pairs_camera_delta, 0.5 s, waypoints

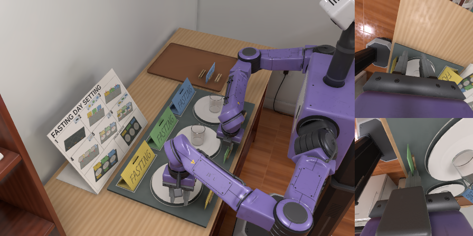R 211 111 1374, 10 53 84, -92 -28 28, 1. L 8 256 1077, 1 79 61, -97 -14 20, 32. Base. Camera 1094, 0 -72 -69

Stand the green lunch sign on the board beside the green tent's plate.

R: position x=+0 y=+4 z=+4 grip=+21 | L: position x=+0 y=+0 z=+0 | base forward=+0 left=+0 turn_left=+0.0
